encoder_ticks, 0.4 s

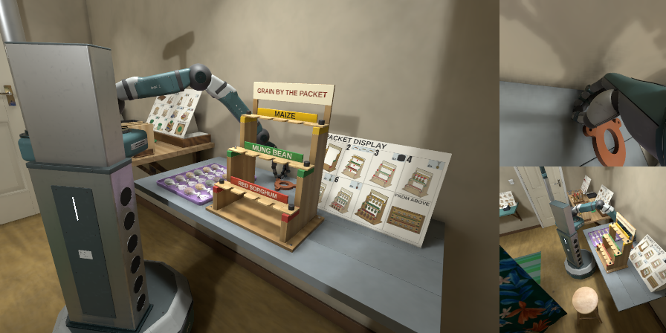R joints 66 67 70 5 6, 363 -643 16, 6 2 -100, 33 -95 0, 11, tips 16 32 124, 24 58 125, 7 58 125. Torso joints 599. Base. Camera -771 -597 446, 94 9 -33, 11 -99 4
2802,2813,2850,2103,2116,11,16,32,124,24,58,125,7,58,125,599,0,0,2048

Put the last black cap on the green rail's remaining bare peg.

2802,2797,2860,2110,2116,0,17,44,121,23,50,123,6,51,123,599,0,0,2048
